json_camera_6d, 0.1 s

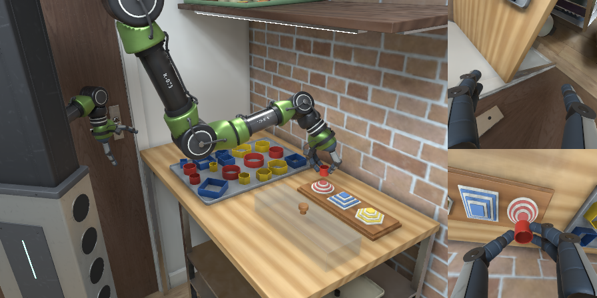R 329 61 1192, 23 78 59, -72 -27 64, 22, tips 0 -20 145, 12 20 147, -12 19 146. L -390 -10 1422, 42 51 75, -39 85 -35, 126, tips 0 75 145, 12 -74 147, -12 -74 147. Base. Camera 682, -4 -90 -43
{"right": {"position": [0.329, 0.061, 1.192], "rotation": [-0.652, 0.573, -0.497, -0.722, -0.267, 0.638], "gripper": 0.022, "thumb": [0.000, -0.020, 0.145], "index": [0.012, 0.020, 0.147], "middle": [-0.012, 0.019, 0.146]}, "left": {"position": [-0.390, -0.010, 1.422], "rotation": [0.820, 0.149, -0.552, -0.393, 0.848, -0.355], "gripper": 0.126, "thumb": [0.000, 0.075, 0.145], "index": [0.012, -0.074, 0.147], "middle": [-0.012, -0.074, 0.147]}, "base": [0.000, 0.000, 0.000]}

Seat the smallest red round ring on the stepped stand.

{"right": {"position": [0.329, 0.064, 1.193], "rotation": [-0.655, 0.563, -0.505, -0.722, -0.269, 0.638], "gripper": 0.008, "thumb": [0.000, -0.012, 0.143], "index": [0.012, 0.013, 0.145], "middle": [-0.012, 0.012, 0.144]}, "left": {"position": [-0.390, -0.010, 1.422], "rotation": [0.820, 0.149, -0.553, -0.393, 0.848, -0.355], "gripper": 0.126, "thumb": [0.000, 0.075, 0.145], "index": [0.012, -0.074, 0.147], "middle": [-0.012, -0.074, 0.147]}, "base": [0.000, 0.000, 0.000]}
